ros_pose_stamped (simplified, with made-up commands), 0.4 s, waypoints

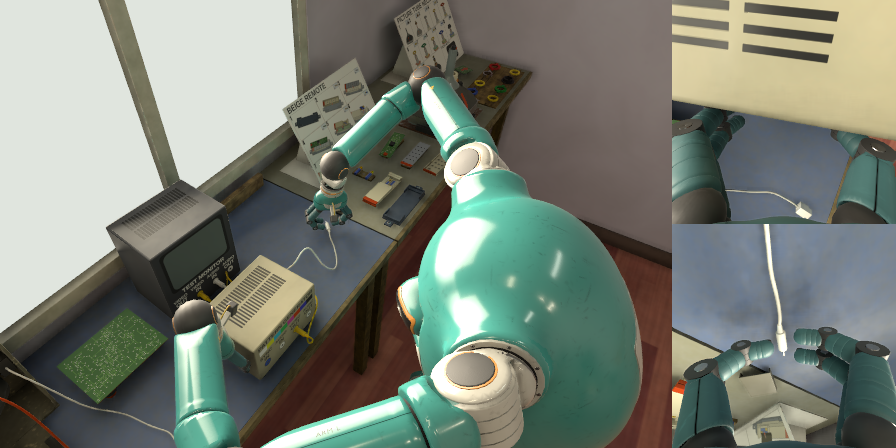R 414 -376 23, 11 -9 -99, 92 38 7, 19, tips 0 -19 130, 12 17 130, -12 18 131. L 536 86 59, 6 -26 -96, -95 28 -13, 90, tips 0 54 145, 12 -53 146, -12 -53 147. Base. Camera 194 535 967, 15 -69 -71, -98 -21 0
right_pose: {position: {x: 0.4139, y: -0.3764, z: 0.0230}, orientation: {x: 0.557, y: 0.827, z: -0.006, w: 0.072}}
right_gripper: {position: 0.0193}
right_thumb: {thumb_x: 0.0000, thumb_y: -0.0188, thumb_z: 0.1295}
right_index: {index_x: 0.0115, index_y: 0.0175, index_z: 0.1302}
right_middle: {middle_x: -0.0115, middle_y: 0.0177, middle_z: 0.1307}
left_pose: {position: {x: 0.5359, y: 0.0860, z: 0.0594}, orientation: {x: 0.587, y: -0.798, z: 0.122, w: 0.055}}
left_gripper: {position: 0.0901}
left_thumb: {thumb_x: 0.0000, thumb_y: 0.0541, thumb_z: 0.1453}
left_index: {index_x: 0.0115, index_y: -0.0532, index_z: 0.1462}
left_middle: {middle_x: -0.0115, middle_y: -0.0531, middle_z: 0.1469}
base: {forward: 0.0000, left: 0.0000, turn_left: 0.000}

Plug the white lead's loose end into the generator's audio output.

right_pose: {position: {x: 0.4101, y: -0.3721, z: 0.0094}, orientation: {x: 0.539, y: 0.839, z: -0.001, w: 0.075}}
right_gripper: {position: 0.0196}
right_thumb: {thumb_x: 0.0000, thumb_y: -0.0192, thumb_z: 0.1295}
right_index: {index_x: 0.0115, index_y: 0.0180, index_z: 0.1304}
right_middle: {middle_x: -0.0115, middle_y: 0.0175, middle_z: 0.1307}
left_pose: {position: {x: 0.5356, y: 0.0860, z: 0.0593}, orientation: {x: 0.587, y: -0.798, z: 0.121, w: 0.055}}
left_gripper: {position: 0.0898}
left_thumb: {thumb_x: 0.0000, thumb_y: 0.0544, thumb_z: 0.1453}
left_index: {index_x: 0.0115, index_y: -0.0533, index_z: 0.1461}
left_middle: {middle_x: -0.0115, middle_y: -0.0531, middle_z: 0.1468}
base: {forward: -0.0001, left: -0.0001, turn_left: -0.001}
